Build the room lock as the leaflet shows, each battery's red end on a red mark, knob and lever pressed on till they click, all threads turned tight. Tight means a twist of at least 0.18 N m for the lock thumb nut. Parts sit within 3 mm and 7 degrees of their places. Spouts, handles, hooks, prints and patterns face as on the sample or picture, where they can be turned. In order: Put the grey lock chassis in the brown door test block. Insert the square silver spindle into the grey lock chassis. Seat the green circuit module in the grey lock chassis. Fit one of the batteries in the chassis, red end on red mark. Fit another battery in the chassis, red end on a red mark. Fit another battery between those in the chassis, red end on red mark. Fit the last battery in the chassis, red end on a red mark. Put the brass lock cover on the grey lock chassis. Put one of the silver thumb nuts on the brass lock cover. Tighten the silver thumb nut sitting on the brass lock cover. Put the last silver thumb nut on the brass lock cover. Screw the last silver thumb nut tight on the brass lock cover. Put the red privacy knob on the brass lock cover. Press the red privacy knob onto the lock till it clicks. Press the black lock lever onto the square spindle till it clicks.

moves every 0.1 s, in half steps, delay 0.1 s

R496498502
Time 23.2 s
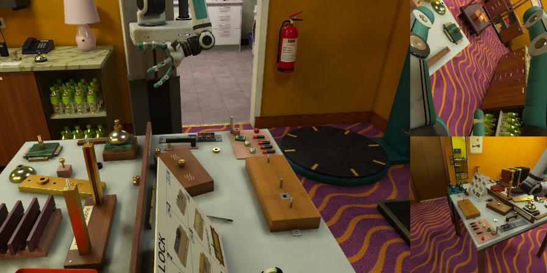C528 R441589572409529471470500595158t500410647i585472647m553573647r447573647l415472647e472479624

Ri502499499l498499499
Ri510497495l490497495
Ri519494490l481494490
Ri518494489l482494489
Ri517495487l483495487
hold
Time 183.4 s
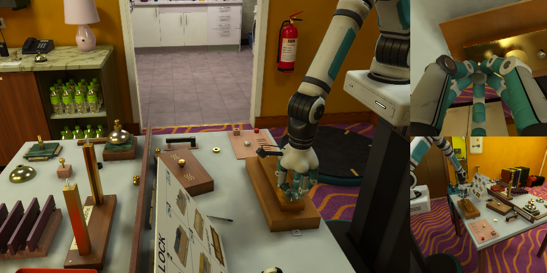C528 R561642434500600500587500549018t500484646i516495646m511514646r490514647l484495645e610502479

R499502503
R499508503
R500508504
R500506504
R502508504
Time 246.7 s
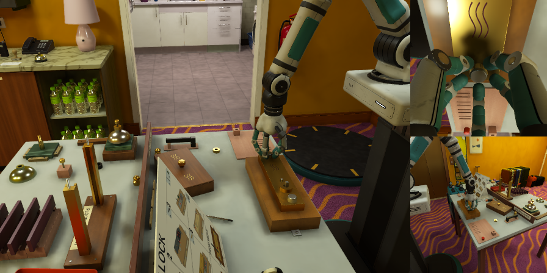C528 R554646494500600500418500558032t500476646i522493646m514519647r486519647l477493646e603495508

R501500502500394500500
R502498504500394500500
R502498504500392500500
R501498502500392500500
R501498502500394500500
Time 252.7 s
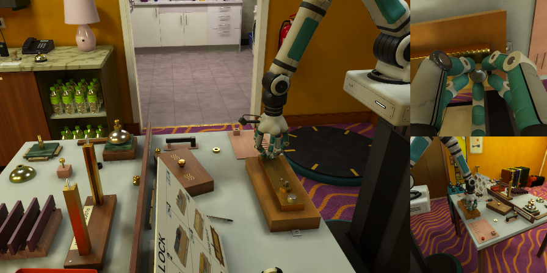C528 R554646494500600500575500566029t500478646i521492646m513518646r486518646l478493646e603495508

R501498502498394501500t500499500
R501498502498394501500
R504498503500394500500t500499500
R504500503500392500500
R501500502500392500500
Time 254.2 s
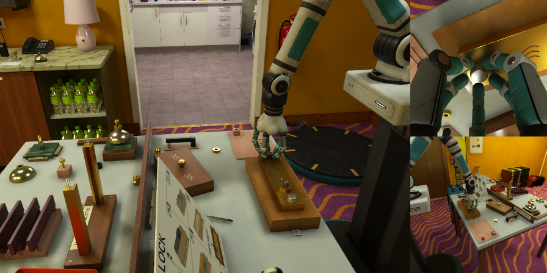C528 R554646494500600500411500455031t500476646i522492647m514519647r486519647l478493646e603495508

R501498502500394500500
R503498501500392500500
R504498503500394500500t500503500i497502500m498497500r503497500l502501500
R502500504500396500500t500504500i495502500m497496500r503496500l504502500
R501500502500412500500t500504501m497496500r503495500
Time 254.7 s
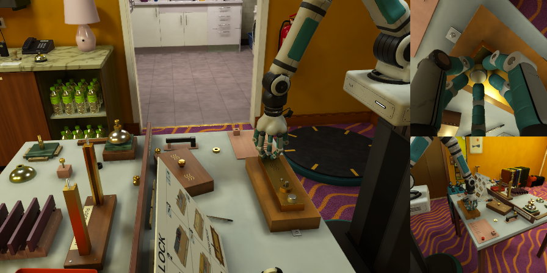C528 R554646494500600500499500400028t500478646i521493647m513518647r487517647l479493646e603495508

R501500502500454500500t500504501i495502500m497495500r504495500l504501501
R503500501500500500500t500505500i499500500m500499500r501500499l504501500
R504500503500538500500t500503499i497501499m498497499r503497498l502501499
R502500504500564500500t500512493i483506490m489485489r512485489l516505490
R503500501500584500500t500521486i471510479m481474478r519474478l528509479
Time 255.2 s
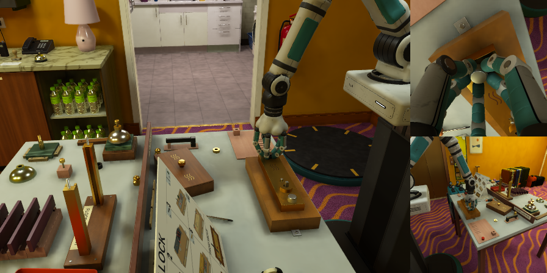C528 R554647494500600500511500401021t500482647i518494647m511515647r489515647l482495647e602495508

R503498501500598500500t500526482i465512471m477469470r523469470l534510472
R502496504500604500500i466511472m477471471r522470471l533511473
R502496504500604500500m477472472l532511474
R501496502500604500500r521470472l532512475
R501496502500604500500
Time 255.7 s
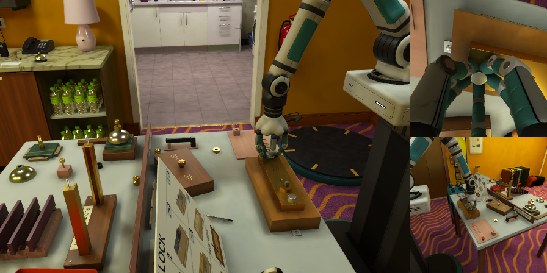C528 R554647494500600500435500424017t500484646i516495646m511513646r490513646l484494645e602495508

R501496502500604500500
R501496502500602500500
R501496502500602500500t500523485i469510476m478475476r519472476l529512478
R501494502500604500500t500518489i475508483m482480482r515478482l523510484
R501496502500604500500m481480482
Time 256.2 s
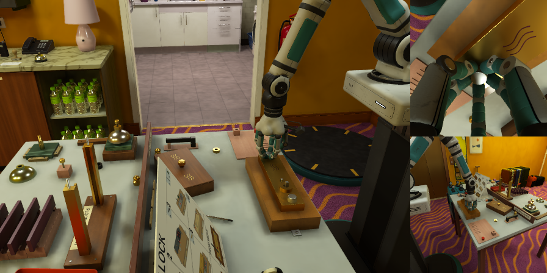C528 R554647494500600500401500510017t500484646i516495646m511513646r490513646l484494645e602495507

R502496504500604500500i474508482m481479481r516477481l524509483
R502496504500604500500i475508483m481480482r516477482l524509484
R502496504500604500500t500519488i473509481m480479481r516476481l525509483
R502496504500604500500t500522486i470510478m478477477r518473477l528510479
R502496504500604500500t500524483i468512474m476474473r519471473l531511475
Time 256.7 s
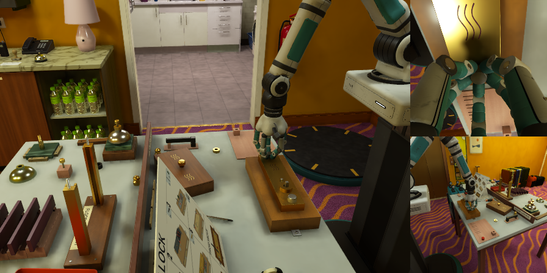C528 R554647494500600500461500592017t500484646i516494646m511513646r491514646l484495646e602495507

R502496504500604500500t500525482i467513472m474474471r520469471l532511473
R501494502500604500500m473475472r518468472l532510474
R502494504500588500500i467515472m471476472l533507475
R502494504500568500500i468517473r515466472l533504475
R502494504500540500500t501525483i470519473m468480472r513465472l534500475
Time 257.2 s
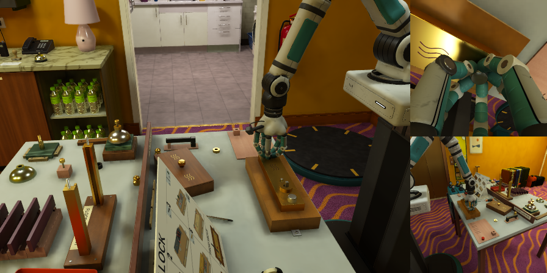C528 R554647494501600500545500589018t500484646i513490646m516508645r496516646l484500645e602496507

R502494504498516501500t501525483i472522474m466481472r510464473l534497475
Rt501524483i472523474m465482472r509463472l535495475
R500494504500502500500t501524483i472524474m464482472r508463472l535494474
Rt501525483i473525474m464483472r507462472
Rt502525483m464483472l536494473
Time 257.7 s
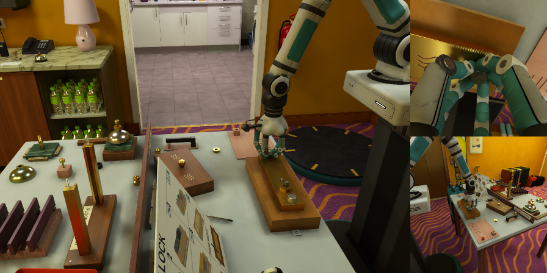C528 R554647494500600500555500583017t500484646i513489645m516508645r497516645l484499645e602495507

Rt501522486i473520476m469480474r511466475l531495479
Rt501510495i488507493m488490492r505486493l514500493
Rt500500499i499500500m501499500r501500500l500501500
Rt500500499i501500500m501500500r500501500
Rt500500499r499500499l500499499
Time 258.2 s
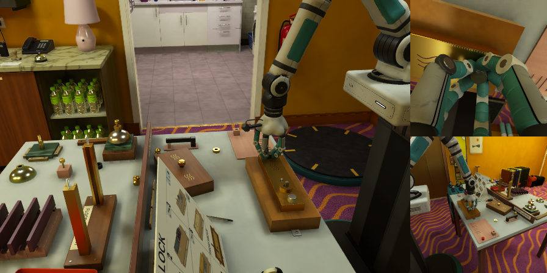C528 R554647494500600500555500583020t500482646i514488646m516509646r496516646l483500646e602495508

Rt500500499i501501499m499501499r499500499
Rt500499499i502501499m500502499r499501499l499498499
Rt500495500i506501500m501507500r495504500l496496500
Rt500494500i508503500m500508500r492504500l495494500
Rt500496501i506503501m499507501r492501501l496494501
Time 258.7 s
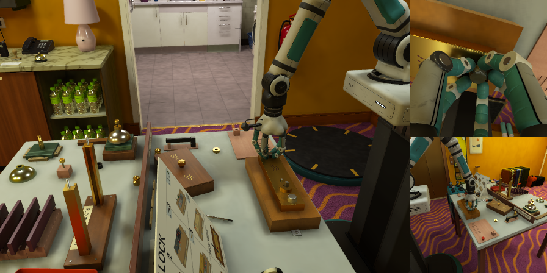C528 R554647494500600500556500583030t500476646i520489646m517515646r491521646l478496646e602495508

R503498501t500499501m498504501l498497501
R503486501i501501501m498502501l500499501
R504470503i500501500r500498500l500499500
R502462510500498500500t500502499i498502499m498499499r501497499l502500499
R503462521500496500500t500505498i493503497m495494497r504493497l507502497
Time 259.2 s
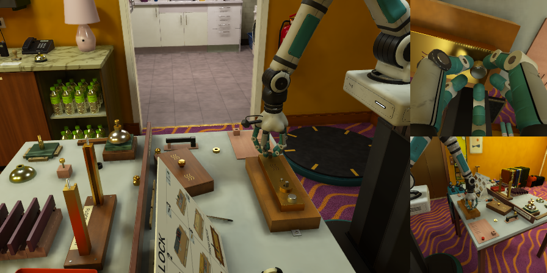C528 R554643494500600500556500583033t500475647i523492647m515519647r486520647l476493646e604493508

R502470546500488500500t500501500i499501500m499500500r500499500l501500500
R502478574500478500500t500502499i497501499m497497499r502497499l503501499
R504486593500474500500t500499501i503499502m501502502r498503502l498499502
R505490599500472500500i502499501
R503494600500470500500m502502501r498502501
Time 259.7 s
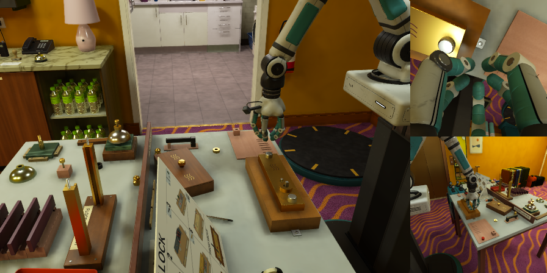C528 R554637514500600499538500592028t500478646i521493646m512517647r487518647l479493646e610488519

R501498601500470500500
R504500602502470499500
R504502602503470501500
R503504600501470502500
R503506600500470500500
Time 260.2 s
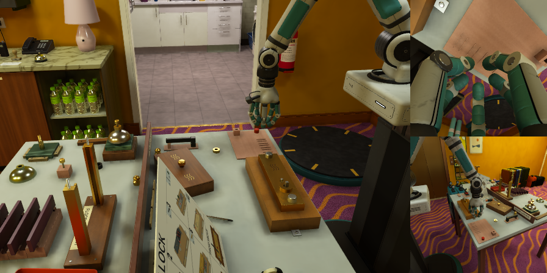C528 R555637541500600499511501599030t500477647i522493646m514518647r486518647l478493647e609489532

R503510600502470499500
R502512598502470499500
R502516594503472501500
R504520589501474502500
R505522566500480500500
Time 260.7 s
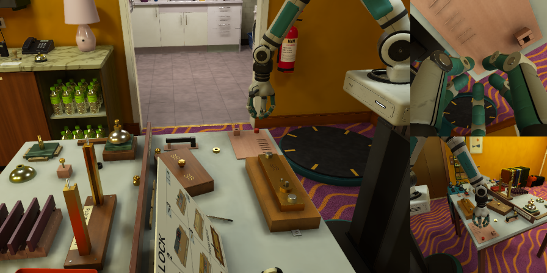C528 R555641565500600500487500599030t500477647i522493646m514518647r486518647l478493647e607492542

R502522541502488499500
R502516519
hold
R502498499501500502500
hold
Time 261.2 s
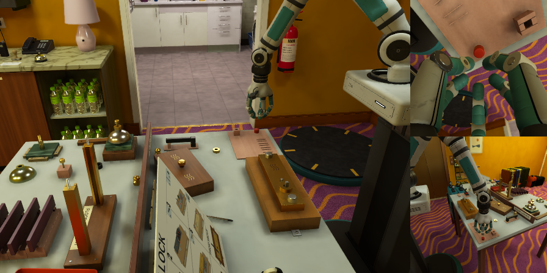C528 R555645573500600500479500598030t500477647i522493646m514518647r486518647l478493647e605497549

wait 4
R501498497
hold
hold
hold
R503514501
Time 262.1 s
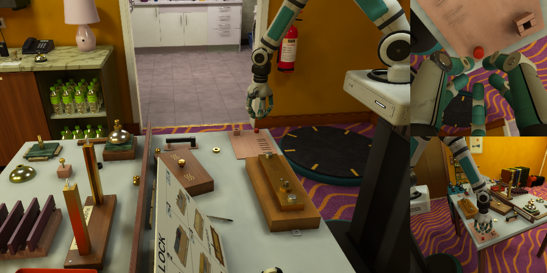C528 R555645573500600500479500598030t500477647i522493646m514518647r486518647l478493647e605496549

R502530499
R501542497
R501544497
R502540499
R502534499
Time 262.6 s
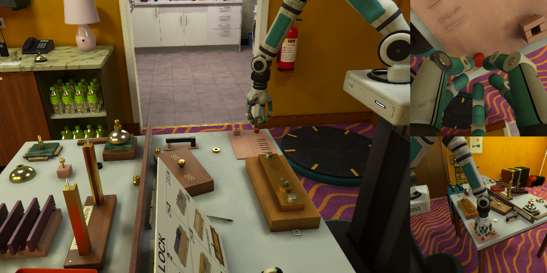C528 R555654572500600500479500598030t500477647i522493646m514518647r486518647l478493647e599503551

R502526499
R502522499
R501518502
R503516501
R502508499
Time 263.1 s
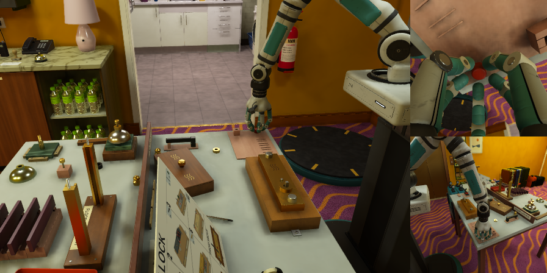C528 R555661572500600500479500598030t500477647i522493646m514518647r486518647l478493647e596507553

hold
hold
Rt500502500i499501500m499498500r502499500l502501500
Rt500505500i496502500m497496500r503496500l505502500
Rt500505500r503496500l506502500
Rt500505500i495501500m496496500r503496500l506502500
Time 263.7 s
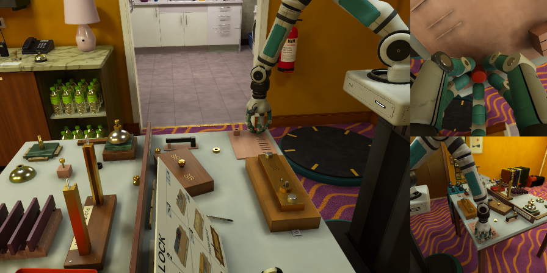C528 R555662572500600500479500598024t500481647i520494647m512516647r488516647l481494647e595508553

Rt500505500i495501500m496496500r503496500l506502500
Rt500501500i495501500m499499500l502500500
Rt500503498i496501498m497495497r503496497l506502497
Rt500508495i490504493m493490493r507490493l513504492
Rt500513493i484506489m489485489r511485489l519506488
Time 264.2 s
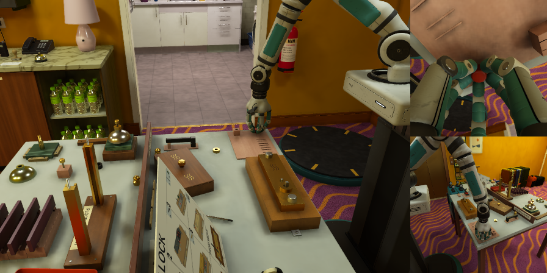C528 R555662572500600500479500598019t500483647i516494648m511514648r490514648l484495648e595508553

Rt500513493i482506489m488484489r511485489l519506488
Ri483505490m488485489
R503492501
R503484501
R500476500
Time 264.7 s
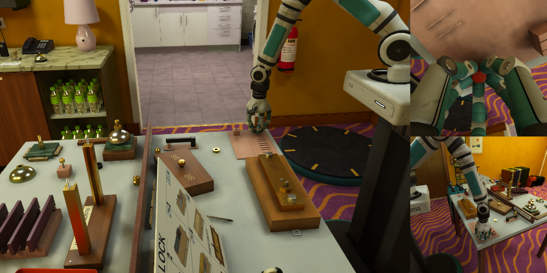C528 R555662572500600500479500598016t500484646i516495646m510513647r490513646l485495647e595507553

R500472500
R502472499
R502474499
R502484499
hold
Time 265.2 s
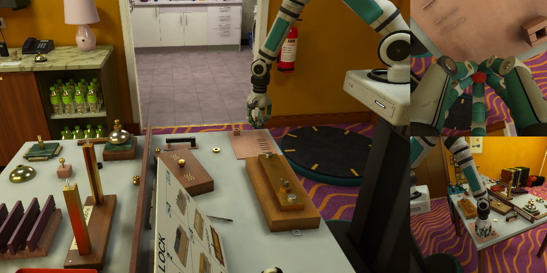C528 R555655572500600500479500598016t500484646i516495646m510513647r490513646l485495647e599503551

hold
R502490481500492500500
R503478459500480500500
R505472431500468500500
R506472409500460500500
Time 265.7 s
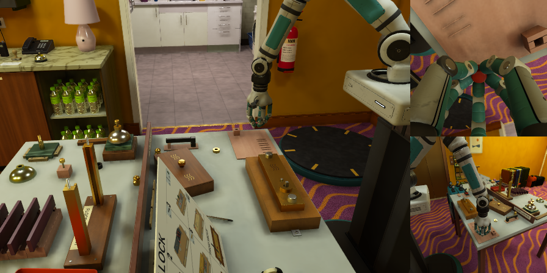C528 R555653568500600500472500596016t500484646i516495646m510513647r490513646l485495647e600501548

R504472396500454500500
R503474393500452500500
R504474392499452498500
R505476394497452499500
R505478394498452501500
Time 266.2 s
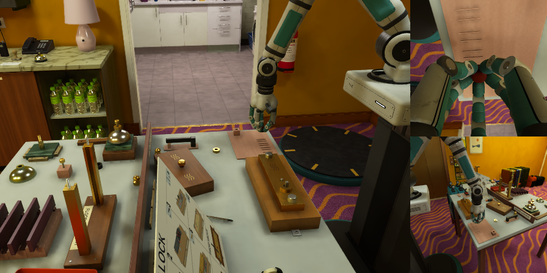C528 R556645538501600501432500573016t500484646i516495646m510513647r490513646l485495647e604492529

R505478394498452501500
R504478392497452499500
R504480392497452499500
R503482393498450501500
R504482395500450500500
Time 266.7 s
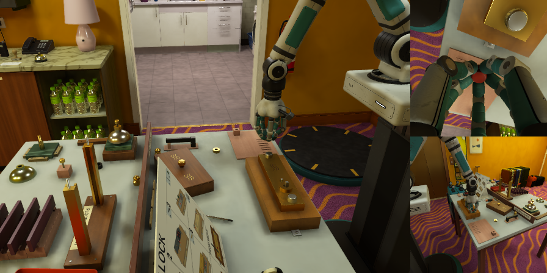C528 R557640508500600500407500536016t500484646i516495646m510513647r490513646l485495647e609489514

R505482394499452498500
R505484394497452499500
R503486393498452501500
R504486395498452501500
R504490396497452499500
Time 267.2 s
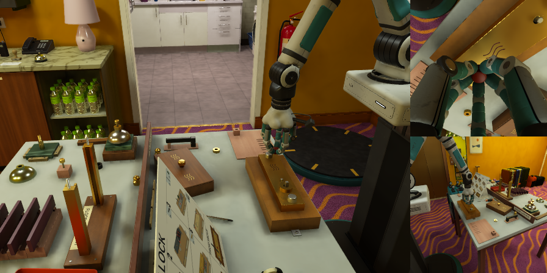C528 R557636479500600501400500491016t500484646i516495646m510513647r490513646l485495647e612490501

R505494403497454499500
R505502425498466501500
R504508452498478501500
R501506478
R500500496500496500500
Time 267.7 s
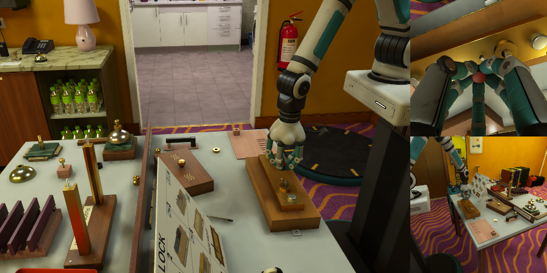C528 R558636459500600501408500460016t500484646i516495646m510513647r490513646l485495647e612493493

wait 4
R502498504
hold
R502498504
hold
hold
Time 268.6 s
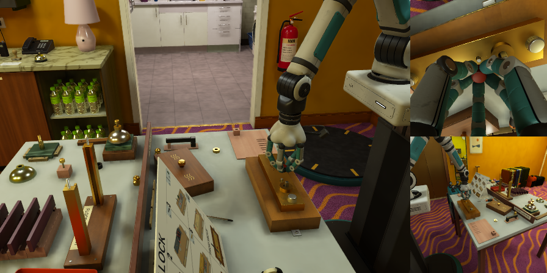C528 R558636458500600501409500459016t500484646i516495646m510513647r490513646l485495647e611494492

R502510504
R502522504
R501528502
R501526502
R501520502
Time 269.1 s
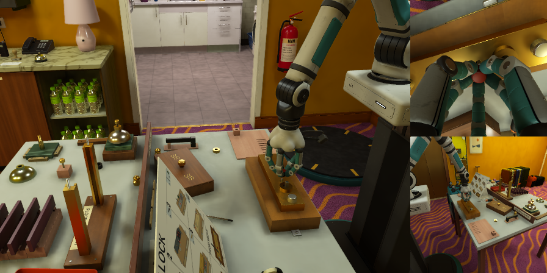C528 R558642458500600501409500459016t500484646i516495646m510513647r490513646l485495647e608497491

R504514503
R504510503
R504508503
R501504502
hold
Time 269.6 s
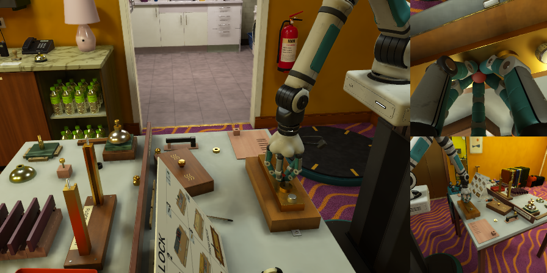C528 R558645458500600501409500459016t500484646i516495646m510513647r490513646l485495647e607498489

hold
hold
R502502504
R502506504t500509495i488505493m491488492r508489493l515504492
Rt500503499i496502498m497496498r503496498l505502498
Rt500499500i500499500m500501500r499500500l499500500
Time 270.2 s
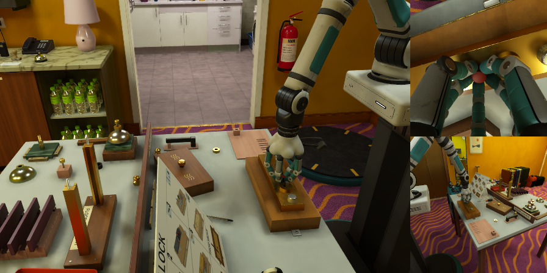C528 R558646458500600501409500459017t500484646i516495646m510513647r490513646l485495647e606499489

Rr500501500
Rt500499499i500500499m500500499r500501499l499500499
Ri501500499m500501499r499501499
Rt500497500i503499500m501502500r498502500l497499500
Rt500496500i504499500m502504500r497503500l496499500
Rt500497500i503499500l497499500
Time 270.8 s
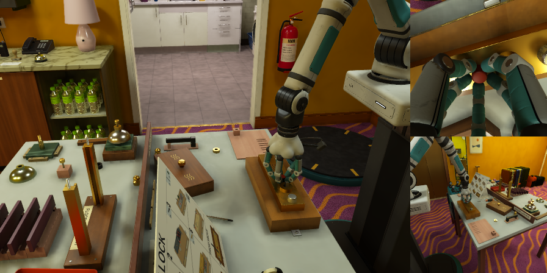C528 R558646458500600501409500459025t500480646i520493646m512516647r488516646l482494647e606499489

R503498501i501500500m501502500l497499500
Rr500501500
hold
R501498502
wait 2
R501492502
R501486502
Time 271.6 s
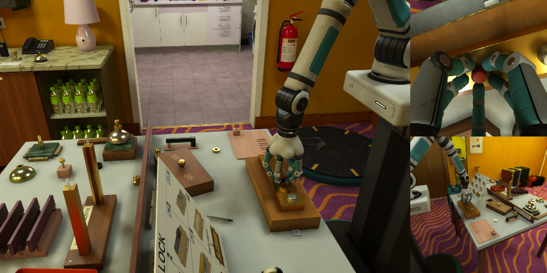C528 R558646458500600501409500459028t500478646i521493646m513518647r487518646l479493647e606499489

R503482501
R503484501t500501501i499500501m499498500r500499501l502501500
R501488502t500504501i496501501m497496500r502497501l505502500
R501490502t500505500i495502500m497496500r503496500l505502500
Rt500505500i494502500m497495500r504495500l505502500
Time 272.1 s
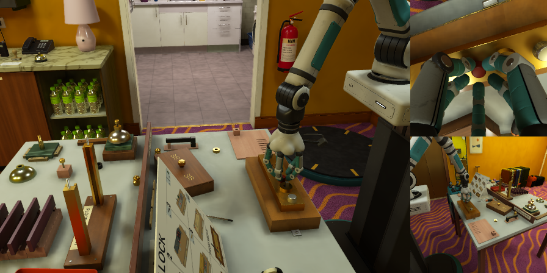C528 R558643458500600501409500459024t500481647i519494647m512516647r488516647l481494647e608497490

Rt500504498i494502497m497495497r504495497l506502497
Rt500511494i485505491m491488491r509487491l515504491
Rt500503500i497501500m498498500r501498500l503500500
Rt500502500i497501499m498498499r502497499l503501499
Rt500499500i500500501m500500501r500499500l500500501
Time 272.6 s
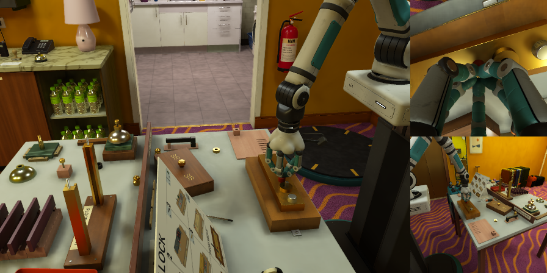C528 R558642458500600501409500459009t500487645i511496645m507510645r493510645l489496645e608497490

Rt500501500i500500501m501501501r500500501l499500501
Ri500500501r500500501l499500500
Rt500502500i498501499m499498499r501498499l502501499
Rt500501501i500500501m499499501r500499501l501500501
Rt500508496i489503494m494491495r507491494l510503495
R501504502t500501500i500500501m500500501r500500501l499500501
R501510502i501500501m500500501l499500501
R502512504r499501501
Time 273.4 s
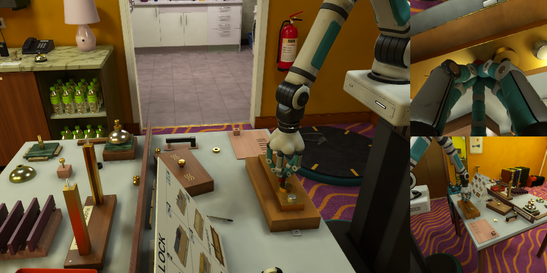C528 R558643458500600501409500459006t500489646i510497646m507509646r494509646l490497646e608497490

R502518504
R502522504i502500501
R502526504
Rr501499499l502500499
Ri503499503
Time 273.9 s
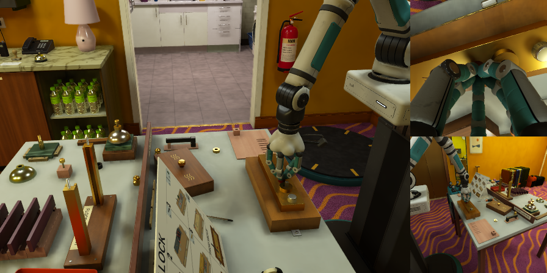C528 R558643458500600500409500459009t500488647i510497644m507511647r492510647l487497647e607498490

Ri504499503m500499499
Ri504499504r502499499l503500499
Ri505499504
R501518506i505499505
R501510506
R500504504i506499505r502498499l503500499
R500498504500502500500t500498500i508498505m501501500r500500499l501499500
R502498504t500495500i513497504m503503500r497504500l496498500
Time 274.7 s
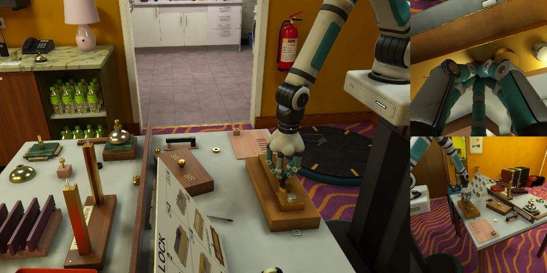C528 R558643458500600500409500459009t500487647i510496646m508511647r493510647l489496647e608497490

Rt500492500i516496503m504506500r495507500l492498500
Rt500493500i507498499m504506500r495507501l491498500
Ri501499497r496505500
Ri498500497
Rr499501500
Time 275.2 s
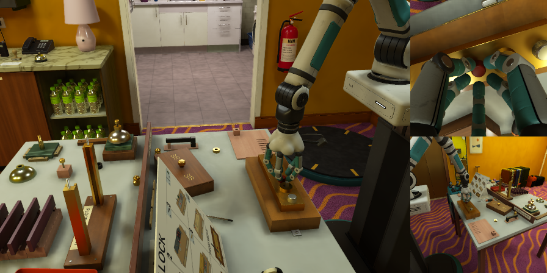C528 R558643458500600500409500459025t500479647i523493648m512516647r488517647l480494646e608497490

hold
R502500504
R502504504
R501510502
R501512502
R503512501
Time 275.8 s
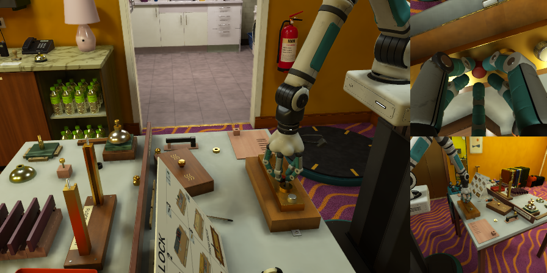C528 R558645458500600500409500459027t500479647i521493646m513517647r487518647l479493647e607498490

hold
hold
R502498504t500502500i499500500m499498500r501498500l502501500
Rt500506500i496501500m497496500r503496500l505502500
Rm497496500r503496500
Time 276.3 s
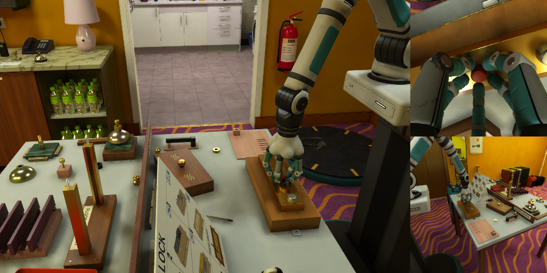C528 R558646458500600500409500459025t500480647i521493646m512517647r488517647l480494647e606499489

Rt500506500i495502500m497495500r503496500l505501500
Rt500501499i495502500m499499499r503495500l506501500
Ri499500500r501499500l506502500
Rt500507496i494502496m494492495r504494496l507502496
Rt500513494i487504492m491487492r508489492l512504491
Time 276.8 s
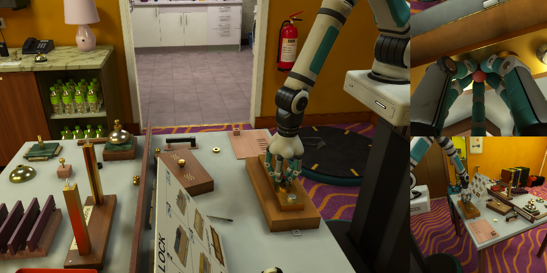C528 R558646458500600500409500459018t500483647i517494647m511514647r490514647l485495648e606499489

Rm491487492r508489492l512504491
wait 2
R501494502
R501492502
Ri487504492m491487492r508489492l513504492
Rt500513493i485505491m490485490r509488491l515505491
Rt500514492i483505490m489484489r510486490l516505490
Rt500515492m488483489r511486489l517506489
hold
R501494502
R501496502t500511495i487504493m491487492r508489493l513504493
Rt500504499i495502498m497496498r503496498l505501498
Rt500500499i501500500m500501500r500501500l499500500
Rt500500499
Rt500500499m500500499r500501499
Rt500500499i500500499m501501499r500501499l500500499
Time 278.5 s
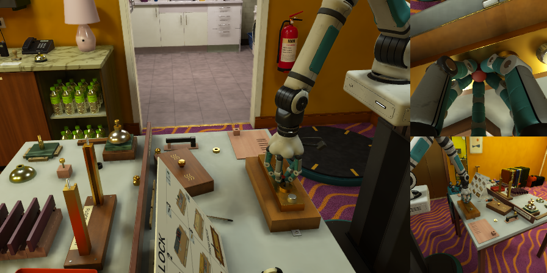C528 R558646458500600500409500459020t500482648i518494647m511515648r490514647l483495647e606499489

Rt500498499i502499499m502502499r498502499l497499499
Rt500494499i506498499m503504499r497504500l495498499
Ri505499500m502503500l496499500
Rt500498500i503499501
R503496501i500500501
R503482501i498501500
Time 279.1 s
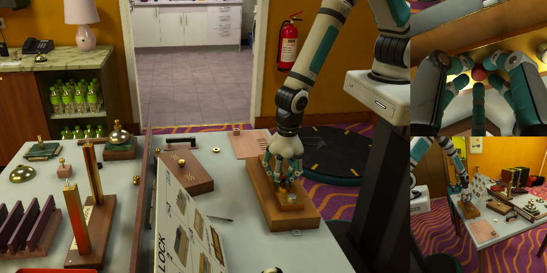C528 R558646458500600500409500459029t500477646i523493646m513518647r487518646l479493646e606499489

R502468504t500498500i501500500m501502500r498502500l497499500
R495464513t500494500i505498500m504505500r496505500l494498500
R483466526500502500500t500493500i507498500m504506500r496506500l492497500
R464474546500504500500
R447480562500506500500
